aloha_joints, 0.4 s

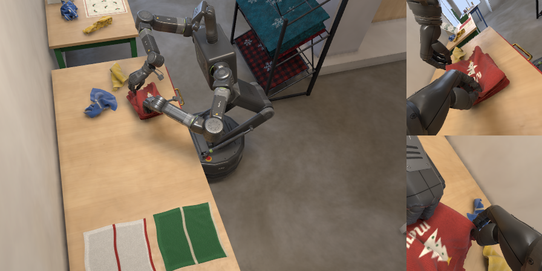R joints 113 12 -97 106 58 -84 80, 507 44 898, 13 -15 -98, 96 26 9, 0, tips 13 48 121, 20 59 126, 4 56 125, -13 51 122, -27 52 110. L joints 82 64 -71 113 109 -60 -38, 441 175 845, 2 -11 -99, -17 98 -11, 0, tips 18 -51 120, 29 -56 125, 5 -54 124, -12 -51 121, -27 -53 110. Torso joints 175. Base. Camera 690 1542 2383, -24 -57 -78, -95 31 6
[1.439, 1.114, -1.245, 1.974, 1.906, -1.043, -0.668, 0.00, 0.018, -0.051, 0.120, 0.029, -0.056, 0.125, 0.005, -0.054, 0.124, -0.012, -0.051, 0.121, -0.027, -0.053, 0.110, 1.978, 0.210, -1.686, 1.849, 1.015, -1.469, 1.388, 0.00, 0.013, 0.048, 0.121, 0.020, 0.059, 0.126, 0.004, 0.056, 0.125, -0.013, 0.051, 0.122, -0.027, 0.052, 0.110, 0.175, 0.000, 0.000, 0.000]

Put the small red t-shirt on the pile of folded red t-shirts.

[1.442, 1.103, -1.246, 1.969, 1.901, -1.044, -0.660, 0.00, 0.020, -0.073, 0.106, 0.019, -0.036, 0.116, 0.004, -0.047, 0.120, -0.012, -0.051, 0.121, -0.027, -0.053, 0.110, 1.984, 0.196, -1.671, 1.740, 1.115, -1.436, 1.242, 0.00, 0.019, 0.074, 0.105, 0.020, 0.036, 0.116, 0.005, 0.046, 0.120, -0.013, 0.051, 0.122, -0.027, 0.052, 0.110, 0.175, 0.000, 0.000, 0.000]
